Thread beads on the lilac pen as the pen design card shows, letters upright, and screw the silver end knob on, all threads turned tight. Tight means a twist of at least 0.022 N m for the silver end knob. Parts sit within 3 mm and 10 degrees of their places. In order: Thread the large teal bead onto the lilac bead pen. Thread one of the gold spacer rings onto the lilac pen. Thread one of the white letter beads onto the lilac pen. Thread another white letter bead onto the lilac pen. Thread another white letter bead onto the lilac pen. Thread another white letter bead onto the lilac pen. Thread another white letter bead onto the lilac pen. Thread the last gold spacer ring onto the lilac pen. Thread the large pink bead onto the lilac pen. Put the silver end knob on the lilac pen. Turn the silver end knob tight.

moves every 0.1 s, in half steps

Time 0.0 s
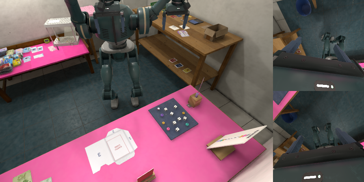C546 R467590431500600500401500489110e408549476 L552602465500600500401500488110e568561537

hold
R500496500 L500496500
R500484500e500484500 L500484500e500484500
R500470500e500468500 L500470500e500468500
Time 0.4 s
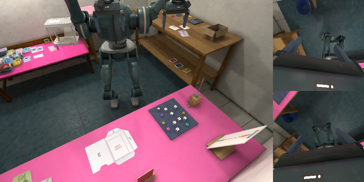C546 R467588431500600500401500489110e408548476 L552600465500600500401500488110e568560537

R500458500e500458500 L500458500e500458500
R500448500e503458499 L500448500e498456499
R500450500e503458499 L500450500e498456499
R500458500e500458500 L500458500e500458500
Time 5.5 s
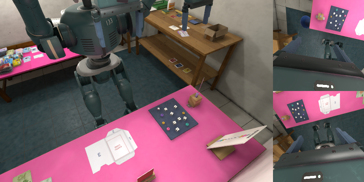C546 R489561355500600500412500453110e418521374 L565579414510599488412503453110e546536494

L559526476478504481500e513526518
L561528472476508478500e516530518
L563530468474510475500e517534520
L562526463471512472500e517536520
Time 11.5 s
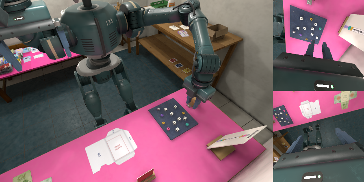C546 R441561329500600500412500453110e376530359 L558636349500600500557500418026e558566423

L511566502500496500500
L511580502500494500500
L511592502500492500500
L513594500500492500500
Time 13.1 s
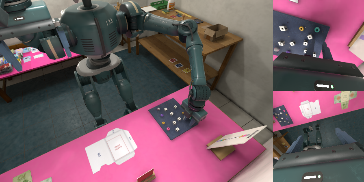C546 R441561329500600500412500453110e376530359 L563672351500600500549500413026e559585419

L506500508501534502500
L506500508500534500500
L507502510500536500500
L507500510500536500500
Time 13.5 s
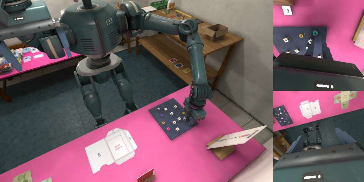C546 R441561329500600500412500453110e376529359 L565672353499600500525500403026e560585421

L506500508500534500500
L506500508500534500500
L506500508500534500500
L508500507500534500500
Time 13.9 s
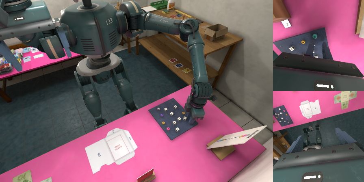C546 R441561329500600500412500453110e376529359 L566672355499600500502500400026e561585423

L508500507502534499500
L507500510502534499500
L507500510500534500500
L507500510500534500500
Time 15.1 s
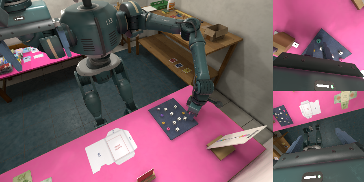C546 R441561329500600500412500453110e376529359 L569672359500600500442500419026e564586427

L502508499500508500500
L503518500502518499500e496504491
L500526500
L500524500500504500500
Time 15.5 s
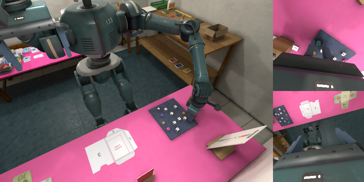C546 R441561329500600500412500453110e376529359 L569676359500600501435501424026e563587426

L501516502
hold
hold
hold
L500500500500500500486
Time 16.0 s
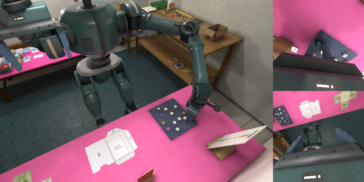C546 R441561329500600500412500453110e376529359 L570677359500600500435500424026e563588425

hold
hold
hold
L500488500
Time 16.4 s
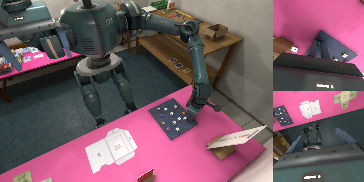C546 R441561329500600500412500453110e376529359 L570677359500600500435500424015e563588426

L500466500500498500496
L502446506500490500500
L502436513501480502500
L504434519501470502500
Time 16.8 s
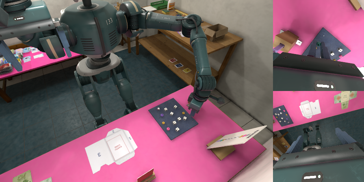C546 R441561329500600500412500453110e376529359 L570667360500600500441500419015e565583429

L507436522500466500500
L508438524500462500500
L508438524500462500500
L507438522500462500500e504464529
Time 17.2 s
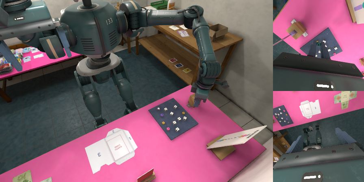C546 R441561329500600500412500453110e376529359 L572651366500600500468500405015e567575437

L507438522500462500500e503464530
L508438524501462502500e503470530
L508438524501462502500e502472529
L508438524500462500500
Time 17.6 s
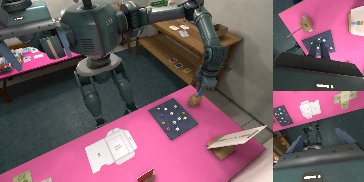C546 R441561329500600500412500453110e376530359 L574638371500600500497500400015e568568443

L508438524500462500500
L508442527500462500500
L508448531500462500500
L513456540500462500500
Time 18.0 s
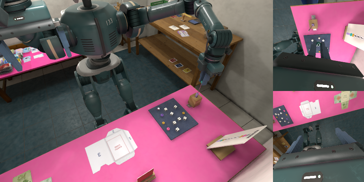C546 R441561329500600500412500453110e376530359 L575626377500600500526500403015e568564451

L517466550500462500500
L517478552500466500500
L516490551501472502500e508516547
L512498536501482502500e506518535
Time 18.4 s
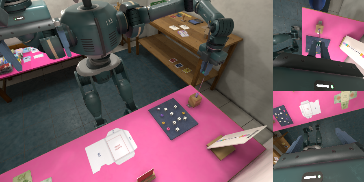C546 R441561329500600500412500453110e376530359 L579622388499600500548500412015e570565462

L508500517
hold
L499500498
hold
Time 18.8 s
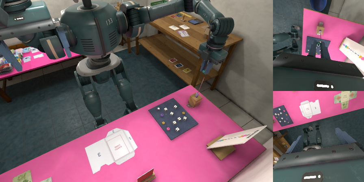C546 R441561329500600500412500453110e376530359 L579622389499600500549500413015e570566464

L502506496
L507518490
L510524487
L507524492
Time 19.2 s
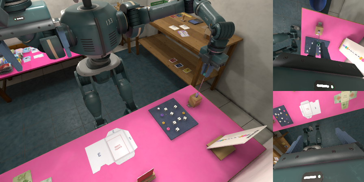C546 R441561328500600500412500453110e376530359 L581625387499600500549501413015e570567462

L503520498499500498500
L500520500
L500528500
L500540500
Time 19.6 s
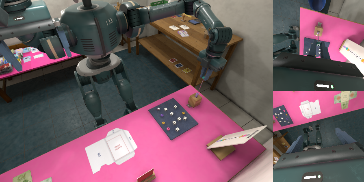C546 R441561329500600500412500453110e376530359 L581631387500600500549500413015e571568461

L501554502
L501566502
L500566500
L500556500
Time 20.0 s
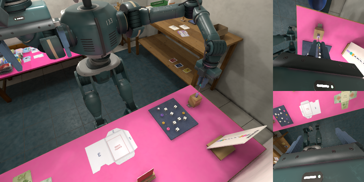C546 R441561329500600500412500453110e376530359 L581644387500600500549500413015e571573460

L500538500e503520498
Le502512499
hold
hold
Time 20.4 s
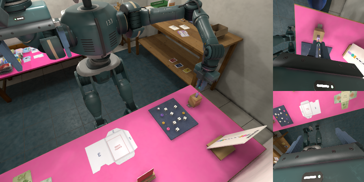C546 R441561329500600500412500453110e376530359 L581648387500600500549500413015e572575460

L500500500
L500500500500500500510
L500500500500500500509
hold
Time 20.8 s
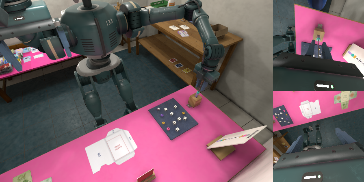C546 R441561329500600500412500453110e376530359 L581648387500600500549500413024e572575460

hold
L491498494
L474492485
L461488474500506500500
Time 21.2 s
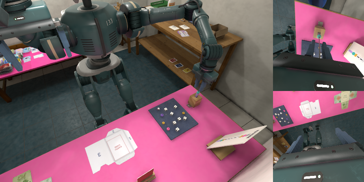C546 R441561329500600500412500453110e376530359 L577647385500600500548500413024e572575459

L456488468500518500500
L463492470500526500500
L476496478500528500500
L484502482500528500500
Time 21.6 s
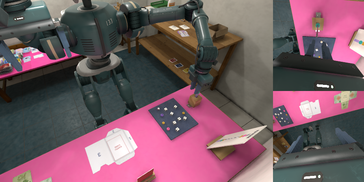C546 R441561329500600500412500453110e376530359 L571645380500600500532500405024e571573453

L486508481500528500500
L486518481500530500500
L486528481500534500500
L486538481500536500500
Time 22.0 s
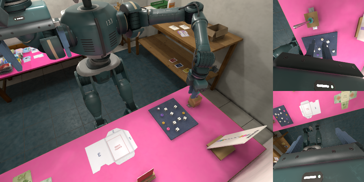C546 R441561329500600500412500453110e376530359 L567650375500600500508500400024e570575449

L484544479500534500500
L482548479500534500500
L483552478500536500500
L484556479500536500500
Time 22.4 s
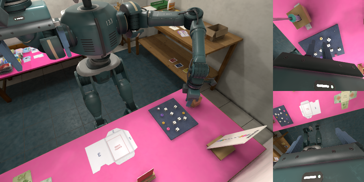C546 R441561329500600500412500453110e376530359 L564659371500600500484500401024e569579442

L486556481500534500500e491518464
L486552485500526500500e492520473
L493542490500514500500e494518482
L498530497500506500500
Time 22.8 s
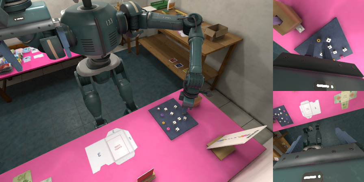C546 R441561328500600500412500453110e376530359 L561671368500600501465500406024e568584436

hold
hold
hold
L500500500
L500504500500506500500
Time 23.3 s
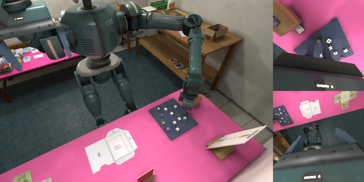C546 R441561329500600500412500453110e376530359 L561672368500600500465500406024e568584435

L500514500500514500500
L500522500500516500500
L500526500
L500520500
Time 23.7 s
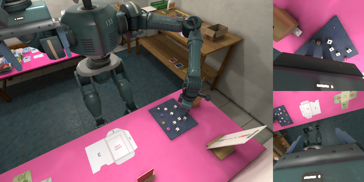C546 R441561329500600500412500453110e376530359 L561676368500600501457500410024e567587434

L500510500
hold
hold
hold
L500500500500500500486
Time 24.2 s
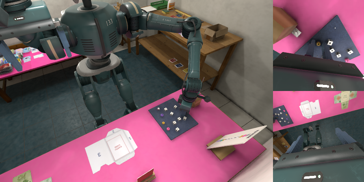C546 R441561329500600500412500453110e376530359 L561677368500600501457500410024e567587434

hold
hold
hold
L500488500
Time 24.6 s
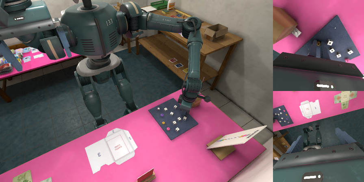C546 R441561329500600500412500453110e376530359 L561677368500600501457500410013e567587434

L501468502
L504448502498494501500
L506436505498484501500
L511430512500476500500
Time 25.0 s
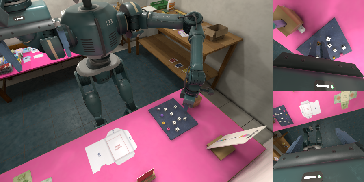C546 R441561329500600500412500453110e376530359 L562665369500600500464500407013e568583438

L514428515502470499500
L515428516500464500500
L515426516500464500500e503464528
L518426517500464500500
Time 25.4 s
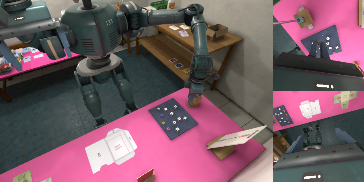C546 R441561329500600500412500453110e376530359 L566649372500600500489500401013e570576444

L516426515500464500500
L516428515500464500500
L515428516501466502500
L519430518501466502500
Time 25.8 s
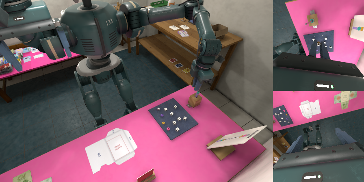C546 R441561329500600500412500453110e376530359 L569633376500600500516500401013e570570450

L521436522500464500500
L530446530500464500500
L539460538500466500500e501486534
L543474540500470500500
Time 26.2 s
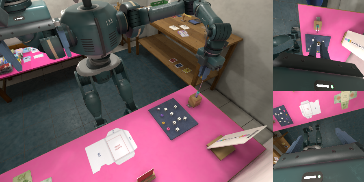C546 R441561329500600500412500453110e376530359 L577623383500600499541500409013e570567457

L536488535500476500500
L525498526502486499500
L511500512
hold
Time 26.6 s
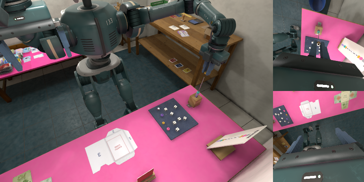C546 R441561329500600500412500453110e376530359 L581622387500600500549500413013e570567462

hold
L502514499
L502526499
L500526500
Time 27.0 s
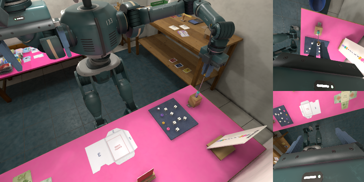C546 R441561329500600500412500453110e376530359 L581624387500600500549500413013e571568462

L500522500
L500520500
L500522500
L500534500
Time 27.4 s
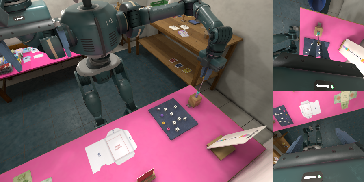C546 R441561329500600500412500453110e376530359 L581630387500600500549500413013e571570462

L500548500
L500560500
L500566500
L500558500
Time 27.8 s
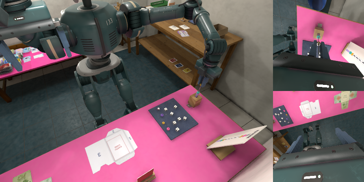C546 R441561329500600500412500453110e376530359 L581643387500600500549500413013e572574461

L500544500e501508494
L500526500e499498496
Le500500500
hold
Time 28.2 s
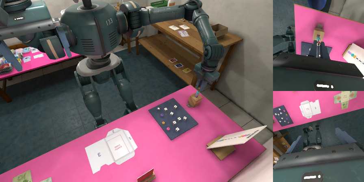C546 R441561329500600500412500453110e376530359 L581648387500600500549500413013e572575460

hold
hold
L500500500500500500511
hold
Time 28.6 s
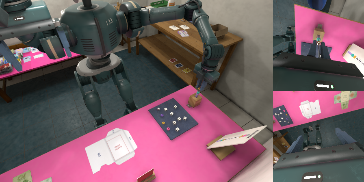C546 R441561329500600500412500453110e376530359 L581648387500600500549500413020e572575460

hold
hold
L496498498
L482492489
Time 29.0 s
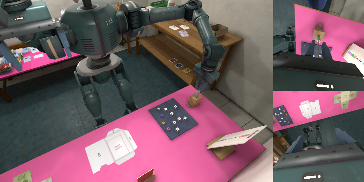C546 R441561329500600500412500453110e376530359 L580647387500600500549500413024e572575460

L464488475
L450498457500498500500
L445514444500496500500
L447530430500494500500
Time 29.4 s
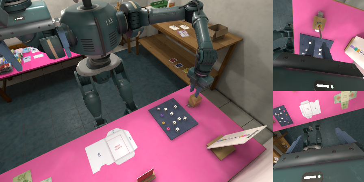C546 R441561329500600500412500453110e376530359 L570648377500600500551500414024e571574452

L448542421500492500500e480504410
L449546418500492500500
L452546419498492501500
L452546419497492500500
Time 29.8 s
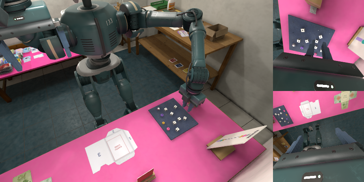C546 R441561329500600500412500453110e376530359 L559658359500600500556500417024e566577432

L450546420499492498500
L452546423500492500500
L458544431498492501500
L475540456
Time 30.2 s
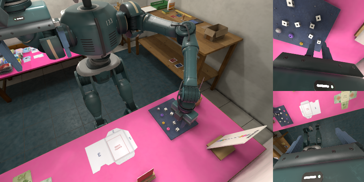C546 R441561328500600500412500453110e376530359 L549668344499600500561501421024e556585415

L488534481
L498520494499500498500
hold
hold
hold
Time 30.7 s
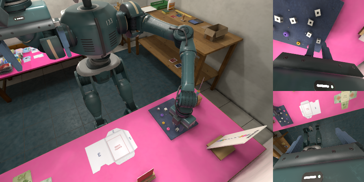C546 R441561329500600500412500453110e376530359 L548672343500600500561500421024e553588412

hold
hold
L500510500
L500518500
L501522502
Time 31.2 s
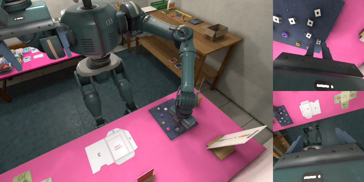C546 R441561329500600500412500453110e376530359 L548674343500600500561500421024e553589412

L501520502
L500512500
hold
hold
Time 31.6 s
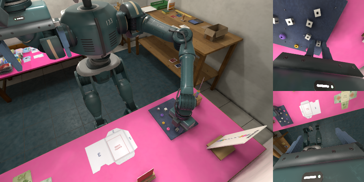C546 R441561329500600500412500453110e376530359 L548676343500600500561500421024e553591411

L498500501500500500486
hold
hold
hold
